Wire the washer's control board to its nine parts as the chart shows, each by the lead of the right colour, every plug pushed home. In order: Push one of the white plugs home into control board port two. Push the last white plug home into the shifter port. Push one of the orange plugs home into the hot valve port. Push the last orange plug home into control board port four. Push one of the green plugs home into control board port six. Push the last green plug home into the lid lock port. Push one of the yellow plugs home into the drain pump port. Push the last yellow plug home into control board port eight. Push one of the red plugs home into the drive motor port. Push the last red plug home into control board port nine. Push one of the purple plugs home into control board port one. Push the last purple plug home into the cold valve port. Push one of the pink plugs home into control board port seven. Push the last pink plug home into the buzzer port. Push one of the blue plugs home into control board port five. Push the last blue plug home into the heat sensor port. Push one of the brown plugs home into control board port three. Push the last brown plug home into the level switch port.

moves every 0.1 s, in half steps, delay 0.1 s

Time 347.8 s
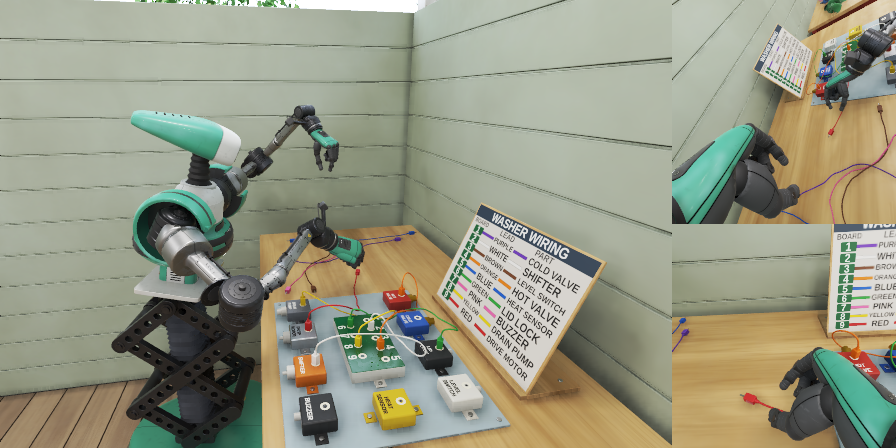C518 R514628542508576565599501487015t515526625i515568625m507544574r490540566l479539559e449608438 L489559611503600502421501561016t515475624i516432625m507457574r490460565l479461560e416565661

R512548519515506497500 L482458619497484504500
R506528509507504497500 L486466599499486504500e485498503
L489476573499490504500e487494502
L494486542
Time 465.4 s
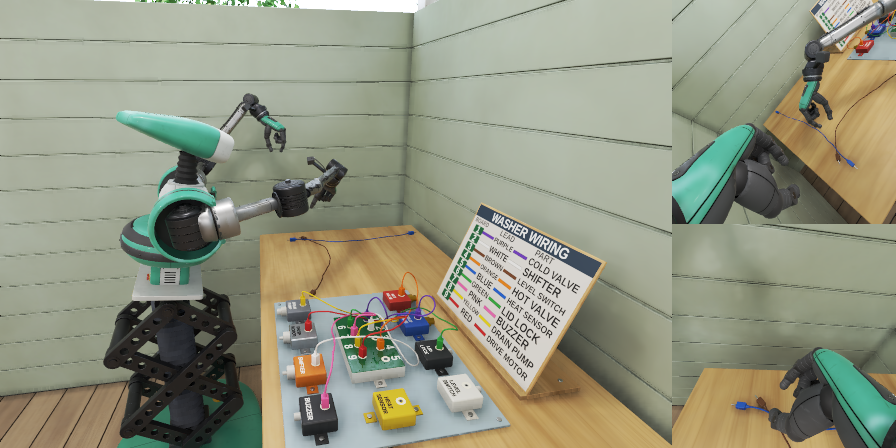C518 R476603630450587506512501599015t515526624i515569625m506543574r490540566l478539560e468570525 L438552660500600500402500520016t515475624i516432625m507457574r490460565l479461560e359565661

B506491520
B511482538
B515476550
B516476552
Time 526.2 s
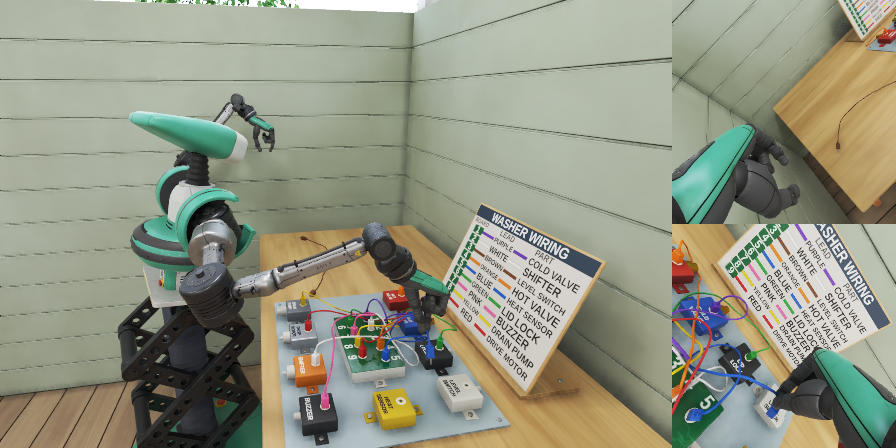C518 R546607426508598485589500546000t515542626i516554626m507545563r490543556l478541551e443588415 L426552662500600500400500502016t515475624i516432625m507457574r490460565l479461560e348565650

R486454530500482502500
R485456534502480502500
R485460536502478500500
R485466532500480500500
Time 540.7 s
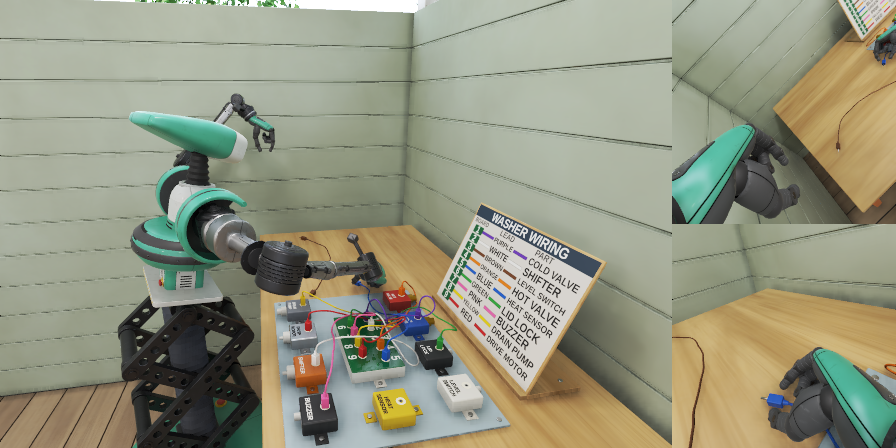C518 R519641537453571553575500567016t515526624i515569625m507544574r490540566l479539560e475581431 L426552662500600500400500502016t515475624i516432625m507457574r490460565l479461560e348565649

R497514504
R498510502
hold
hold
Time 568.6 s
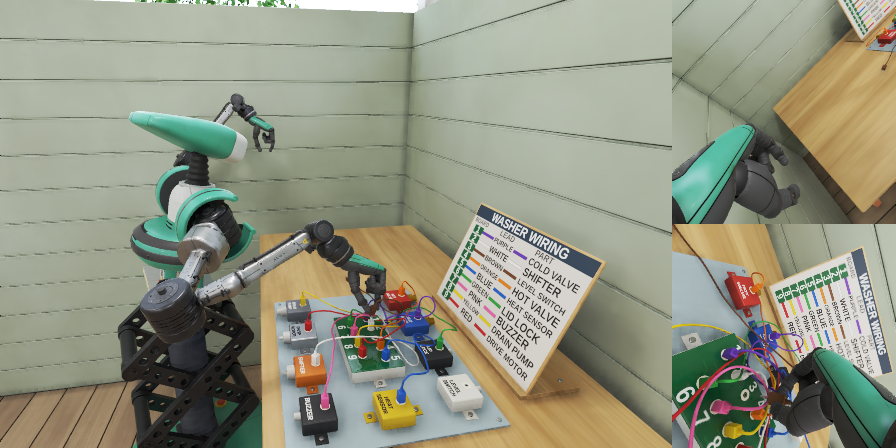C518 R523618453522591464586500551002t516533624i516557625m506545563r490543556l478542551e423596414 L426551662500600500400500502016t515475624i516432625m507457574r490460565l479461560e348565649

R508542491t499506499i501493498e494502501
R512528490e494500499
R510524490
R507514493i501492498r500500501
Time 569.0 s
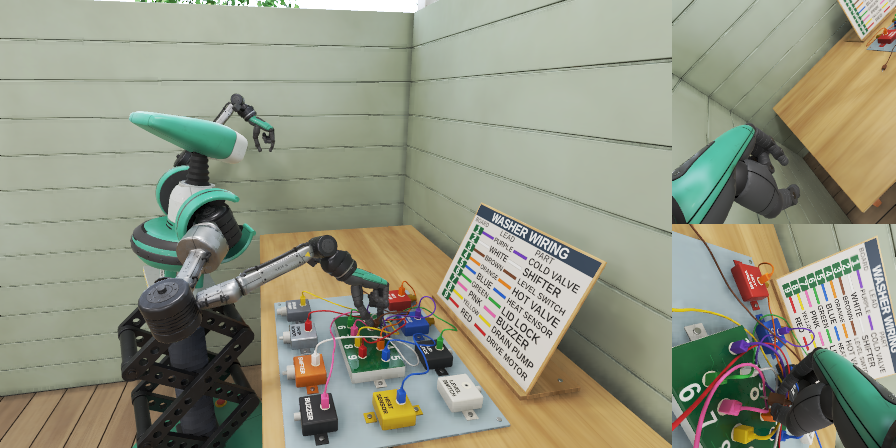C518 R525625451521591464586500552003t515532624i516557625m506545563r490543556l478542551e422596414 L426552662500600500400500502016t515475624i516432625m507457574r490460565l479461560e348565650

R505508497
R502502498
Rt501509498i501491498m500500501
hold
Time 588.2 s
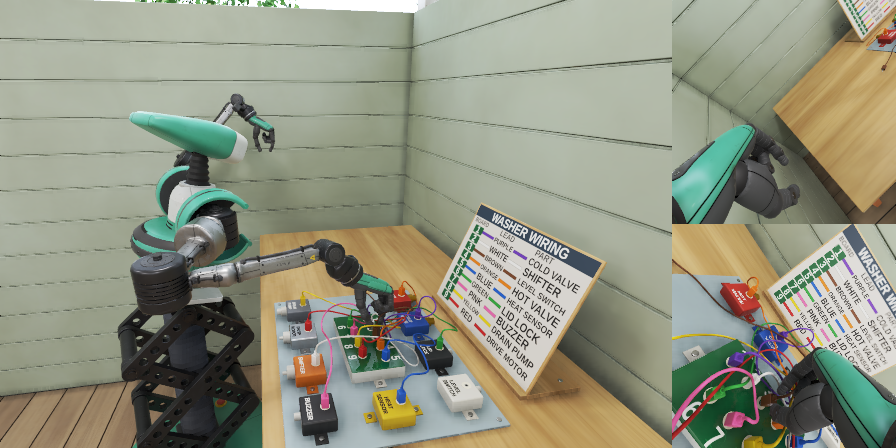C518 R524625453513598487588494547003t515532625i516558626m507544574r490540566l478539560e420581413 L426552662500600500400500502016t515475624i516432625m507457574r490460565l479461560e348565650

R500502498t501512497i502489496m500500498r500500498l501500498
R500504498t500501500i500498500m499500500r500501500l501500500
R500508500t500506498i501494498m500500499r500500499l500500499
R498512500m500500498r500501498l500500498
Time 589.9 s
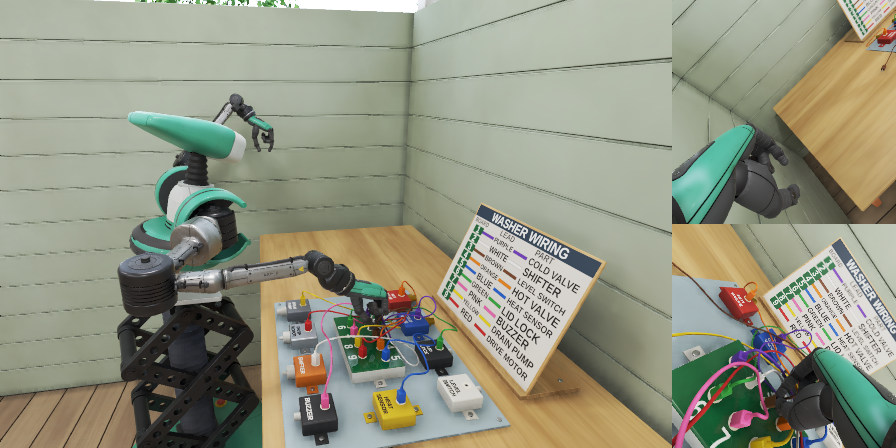C518 R523628453522597491587485548000t512541623i516555625m506544567r490541560l479540554e416582413 L425552662500600500400500502016t515475624i516432625m507457574r490460565l479461560e348565650

R507524495498502508500t503501500i501493498m500500501r500500501l500500501
R505526495496500509500t503501500i501495498m500500499r500501499
Rt503500501i500496499
R503526495
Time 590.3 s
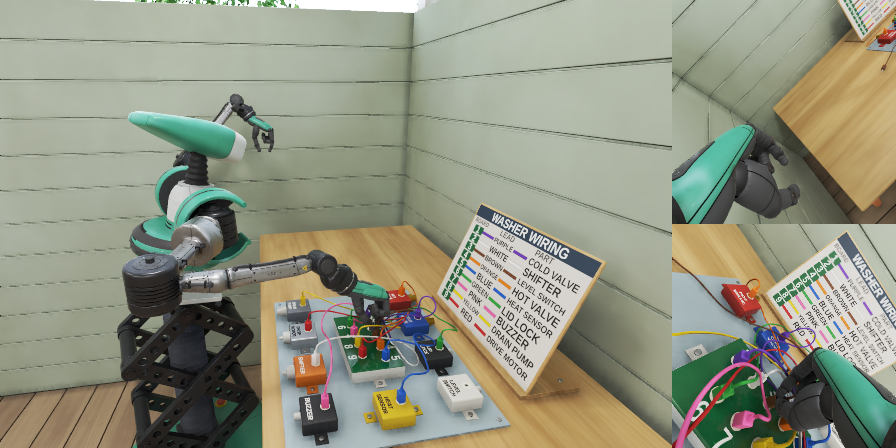C518 R524629454518598489587489548000t512541623i516554625m506544569r490541561l479540555e418582413 L425552662500600500400500502016t515475624i516432625m507457574r490460565l479461560e348565650

Rt503501501i501495499
Ri501496499
Rt503499501m500500501r500499501
R503524495i500497499
R503510496498500508500t503495501i500501500m500500502r500500502l500500501
R502496500494500509500t503489501i499508500m500500504r500500502l500500502
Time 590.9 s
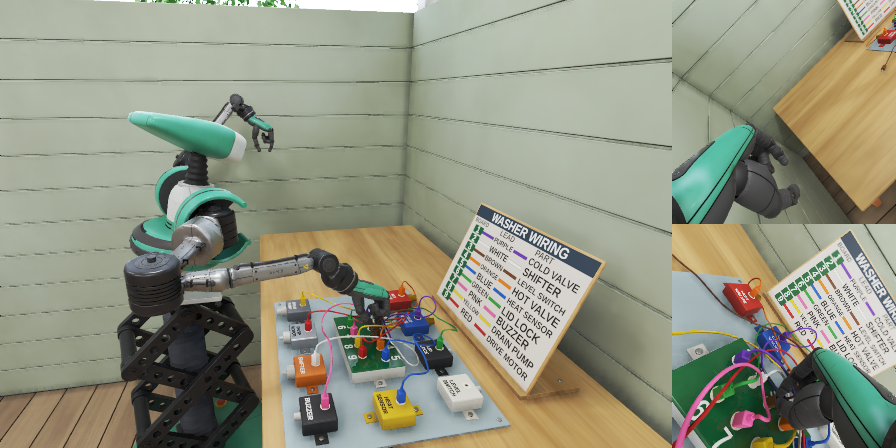C518 R524629454518598489587490548000t512541623i516555626m506544569r490541561l479540555e418581413 L425552662500600500400500502016t515475624i516432625m507457574r490460565l479461560e348565650

R502484502493500513500t503485501i499513499m500500502r500499504
R499474506494500511500t501487501i499513500m500500502l500500502
R497478505496500507500t500493500i499508500m500500502r500500502
Rr500500501
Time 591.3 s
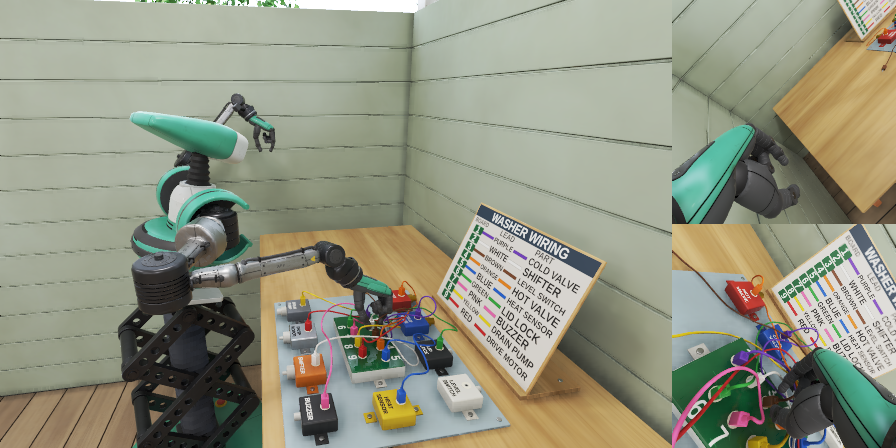C518 R524626454510598484588499548014t515527624i516567625m506544572r490540565l478540558e422580412 L426552662500600500400500502016t515475624i516432625m507457574r490460565l479461560e348565650

Rm500500502l500499501
hold
hold
R500488502498500502500l501500501
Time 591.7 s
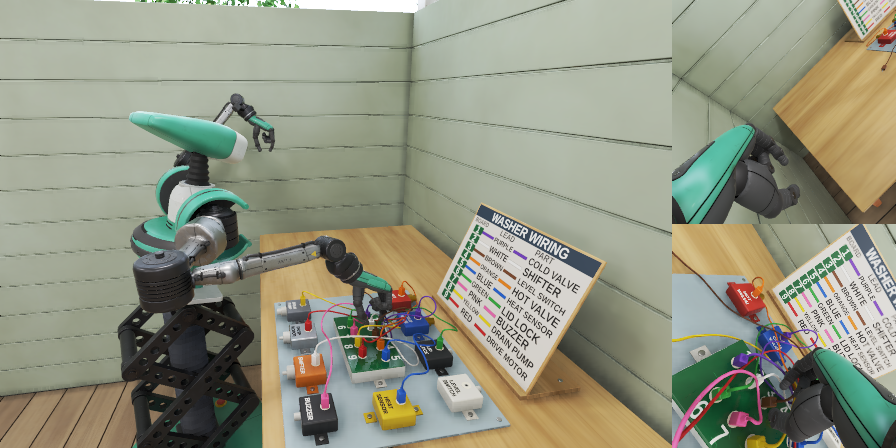C518 R523625454509598484588499548015t515525624i515568625m506544574r490540566l478539559e422579412 L426552662500600500400500502016t515475624i516432625m507457574r490460565l479461560e348565650

R499472506
R495450513502502502500e510504500
R495436524505504503500e516506499
R494434548513508507500e529504498
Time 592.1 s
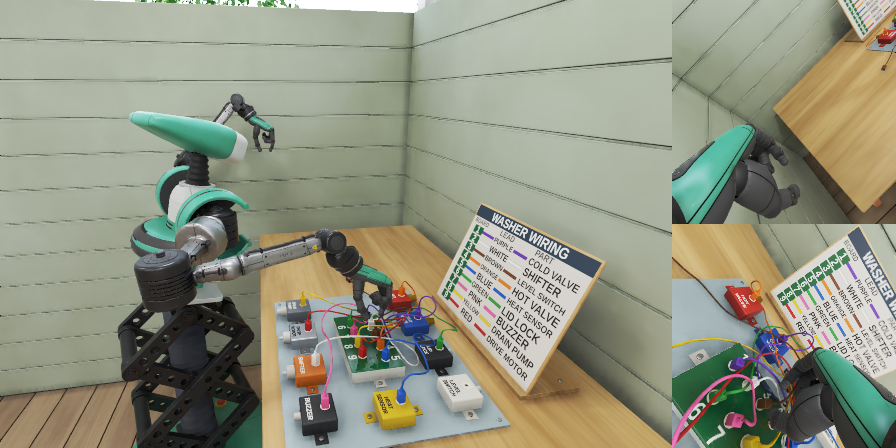C518 R523618456508598484588500547016t515525624i515568626m506544574r490540566l479539560e424580412 L426552662500600500400500502016t515475624i516432625m507457574r490460565l479461560e348565650

R493446572522510511500e543498501
R492468600530512514500e553498503
R492486619535512517500e556500503
R492496629540510516500e560500508
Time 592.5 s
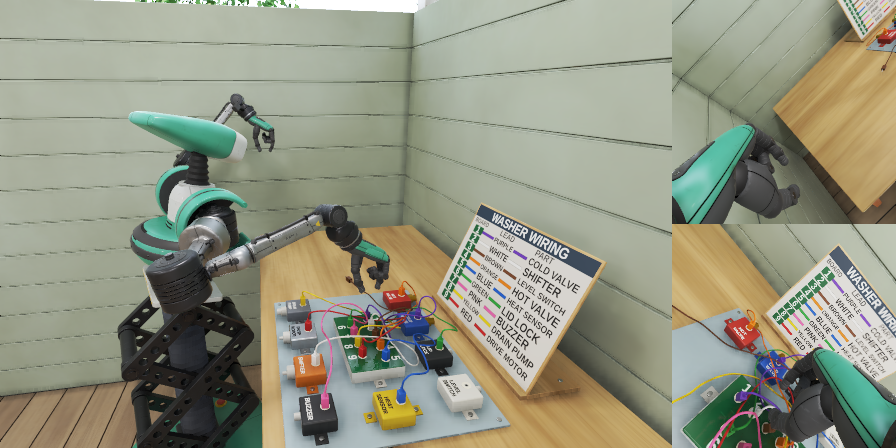C518 R521609472500600499591500541016t515525624i515568626m506544574r490540566l479539560e434580413 L426552662500600500400500502016t515475624i516432625m507457574r490460565l479461560e348565650

R491500631540510516500e558500508
R490504629540510514500e557498512
R490510629540508514500e556498514
R492530619542506513500
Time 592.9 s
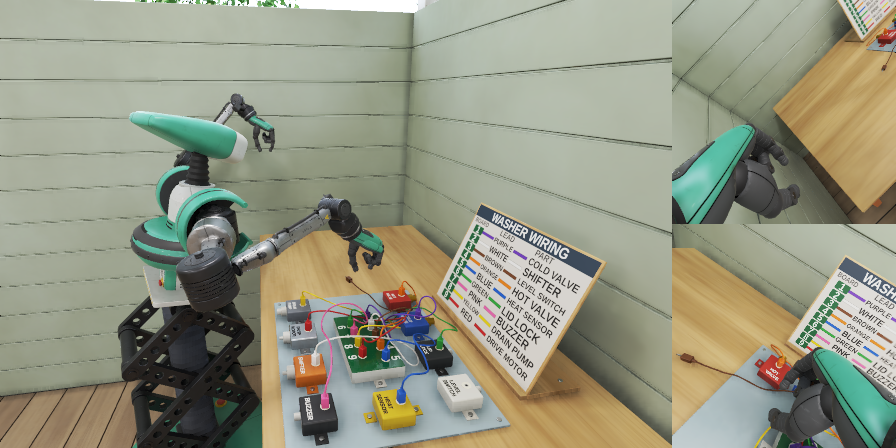C518 R518609500490596527594501534016t515525624i515568626m506544574r490540566l479539560e446579415 L426552662500600500400500502016t515475624i516432625m507457574r490460565l479461560e348565650

R492552607540506512500
R492576590540506512500
R492590578539506510500
R491592562535506509500
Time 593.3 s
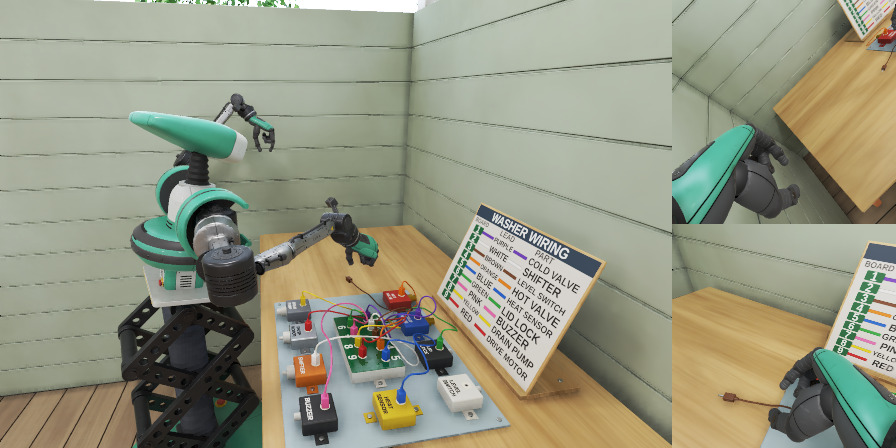C518 R516620522482584552595501531016t515525624i515568626m506544574r490540566l479539560e454579418 L426552662500600500400500502016t515475624i516432625m507457574r490460565l479461560e348565650

R490582547527506506500
R492558531520504504500
R494536519514502503500
R498518508
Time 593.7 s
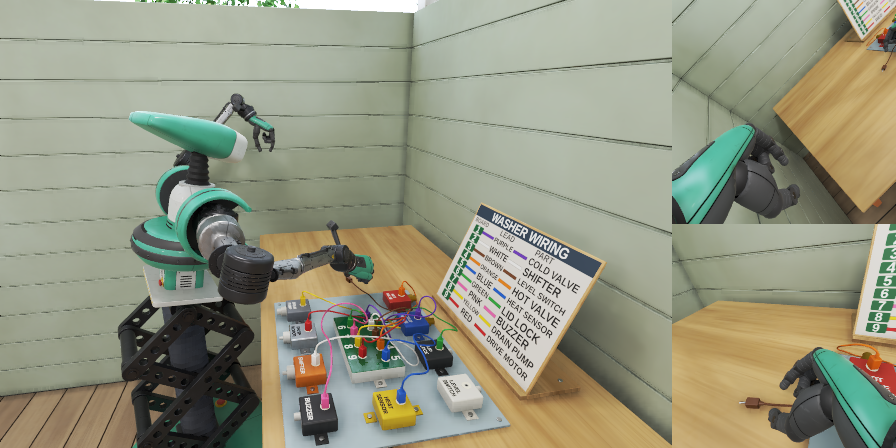C518 R514634531480572566596501528016t515525624i515568626m506544574r490540566l479539560e459580421 L426552662500600500400500502016t515475624i516432625m507457574r490460565l479461560e348565650

hold
R500500498
hold
hold
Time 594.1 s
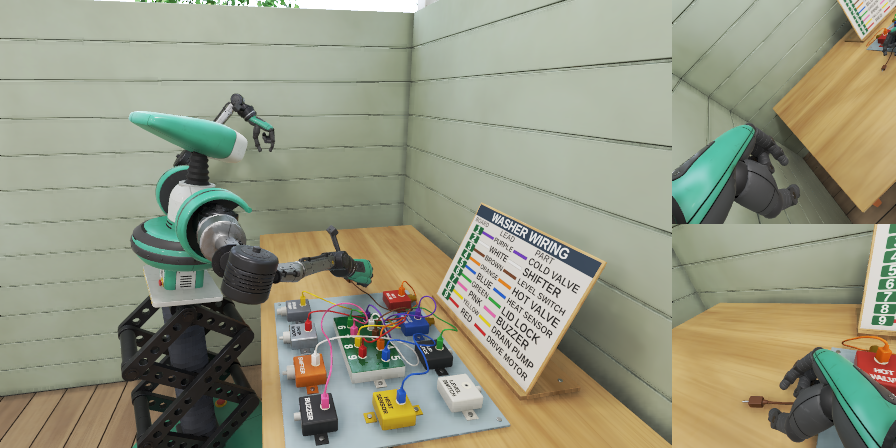C518 R514635532480571568596501528016t515525624i515568626m506544574r490540566l479539560e459580421 L426552662500600500400500502016t515475624i516432625m507457574r490460565l479461560e348565649

hold
R499502506500496498500
R499506516500490498500
R496512530500482498500
R494516540500478500500
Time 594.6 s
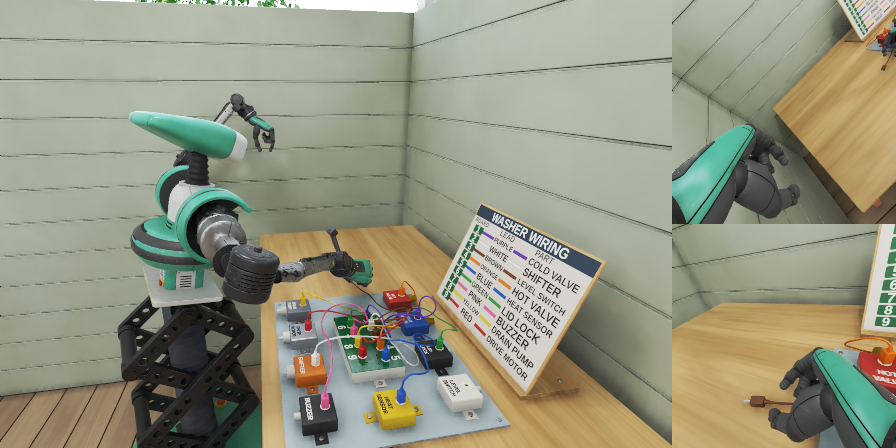C518 R514636534478571567595500532016t515525624i515568626m506544574r490540566l479539560e463581423 L426552662500600500400500502016t515475624i516432625m507457574r490460565l479461560e348565649

R494520540500480500500
R495522536500482500500
R495524524
R495522513500494500500
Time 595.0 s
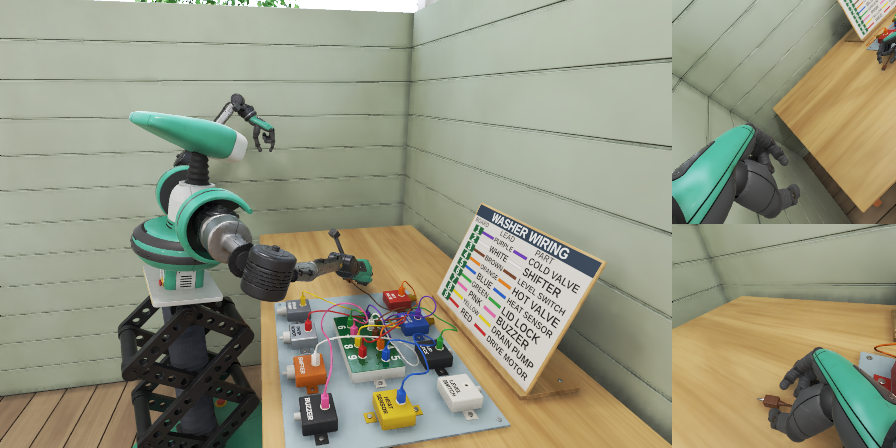C518 R512640542469571563589500545016t515525624i515568626m506544574r490540566l479539560e470582427 L426552662500600500400500502016t515475624i516432625m507457574r490460565l479461560e348565649

R497516505
R497510504
hold
hold
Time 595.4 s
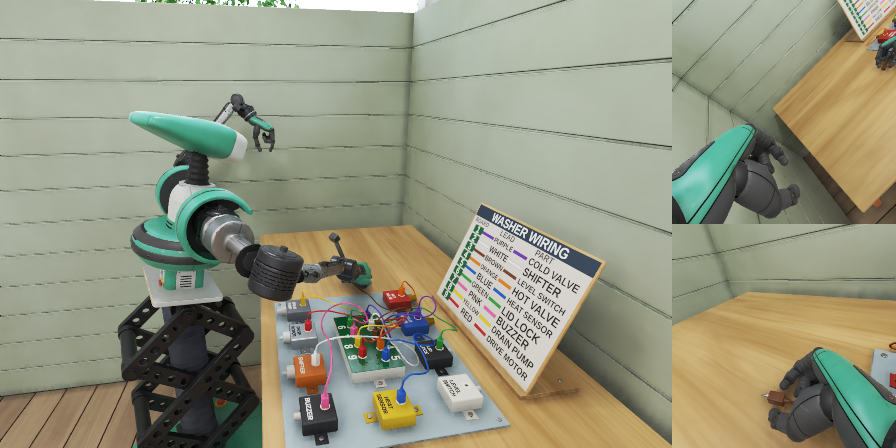C518 R511643543468571563589500546016t516525624i515568626m506544574r490540566l479539560e471583428 L426552662500600500400500502016t515475624i516432625m507457574r490460565l479461560e348565649

hold
R500500500500504500500t499501501i500497500
R500500500500506500500t499504501i500495500
Rt499504500i500494500
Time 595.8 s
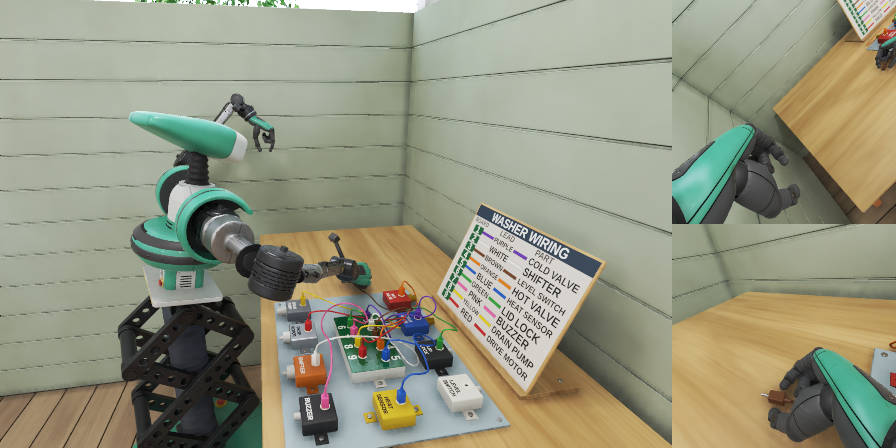C518 R511643543469571563589500545015t516526624i515567626m506544574r490540566l479539560e471583428 L426552662500600500400500502016t515475624i516432625m507457574r490460565l479461560e348565649

R500502500500502500500t499506500i500494500
R500502500500502500500t499506500i500494500
Rt499505500i501494500
Rt499506500i501494500
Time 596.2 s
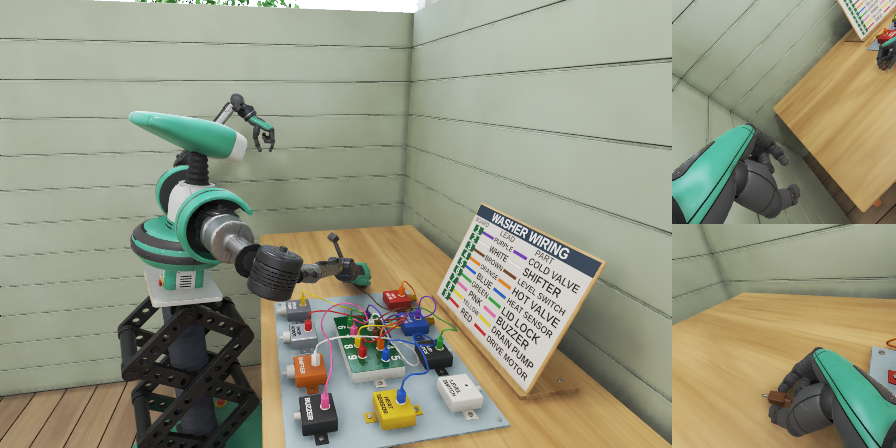C518 R511643543470571564590500543006t516531625i515560626m506544574r490540566l479539560e471583428 L426552662500600500400500502016t515475624i516432625m507457574r490460565l479461560e348565649

Rt499507499i501494500
Rt499507498i501495498
Rt500513495i502489495m500500497r500501498l500500498
Rt500519493i503483492r500500497
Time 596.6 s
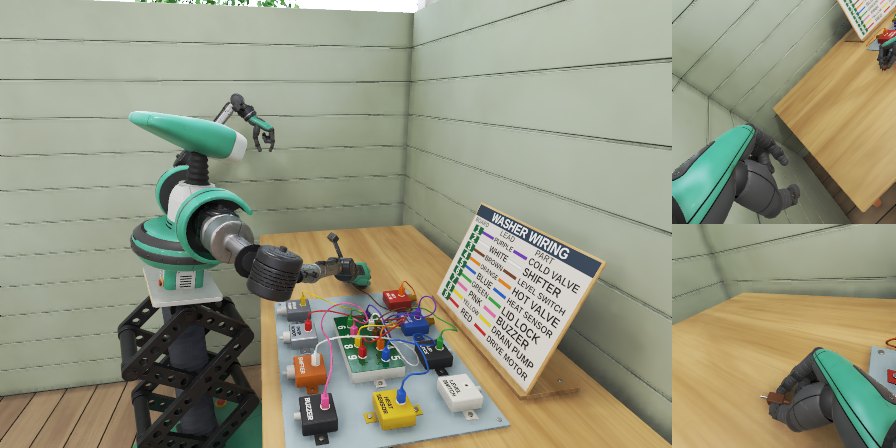C518 R511643543470571564590500543003t517533625i516558626m506544574r490540566l479539560e471583428 L426552662500600500400500502016t515475624i516432625m507457574r490460565l479461560e348565649

R502496500m500500497l501500497
R500488500498500500500t500513496i502488496m500500497r500500497
R503470496493500496500t500508498i501492498m500500497r500500497l501500497
R507448487489498494500m500500497
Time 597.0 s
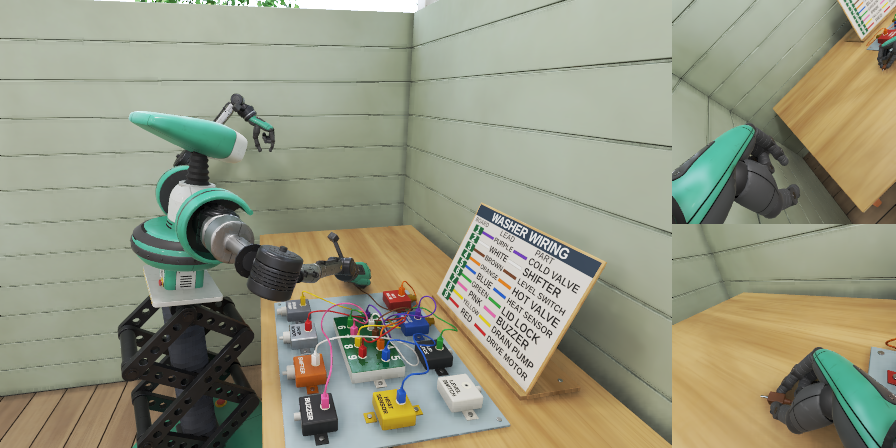C518 R511642543470572563590500543002t516534625i516558626m506544570r491540562l479539557e470582428 L426552662500600500400500502016t515475624i516432625m507457574r490460565l479461560e348565649

R512426470483498492500m500500497r499500497l500500498
R521410449479496492500t500510497i501490496m500500497l500500498
R526402434478494489500t501512496i502488495m500500497r500501497l500500498
R532398423476494489500t501514496i502487495m500500497l500501498
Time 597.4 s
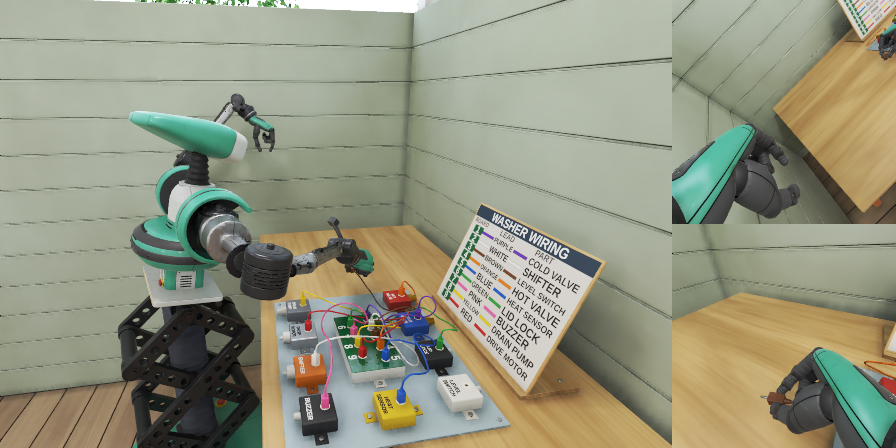C518 R515627535473580553589500545002t516533625i516557626m507544567r490540559l479540554e464579423 L426552662500600500400500502016t515475624i516432625m507457574r490460565l479461560e348565650

R534400415476494489500t502516495i503485495m500500497r500501498l500501498e471498482
R537406412476492487500t502517494i503484494m500501498e479504485
R538422406476492487500t502517494i503483493m500501498r499501499l500501499
R541440398476492487500
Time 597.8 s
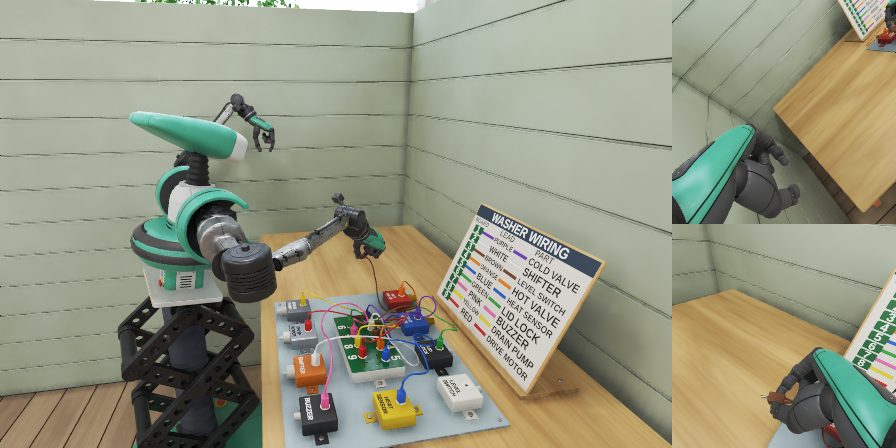C518 R522609518479590538587499549002t516534624i517558626m507545563r490541557l479541552e458579420 L426552662500600500400500502016t515475624i516432625m507457574r490460565l479461560e348565650

R545466389476494489500r500501499l500501499
R549484381476494487500
R550496377474494487500
R548500377474494487500t502515495i502485494r500501499e485506493
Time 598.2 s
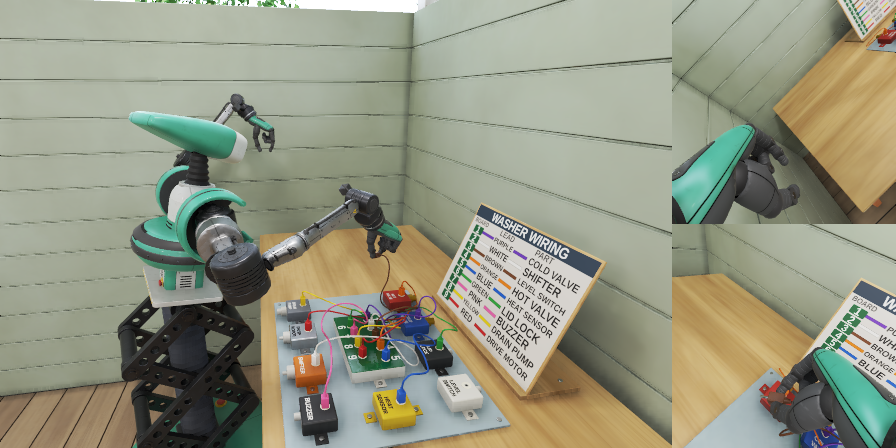C518 R532603495487597522585500553002t516534624i517557625m507545563r490542556l478542551e454579418 L426552662500600500400500502016t515475624i516432625m507457574r490460565l479461560e348565650

R548502377476494487500t502516495i502484494e491508496
R550502377477494485500t502517494i502483493
R550502377477494485500
R548502377477494483500
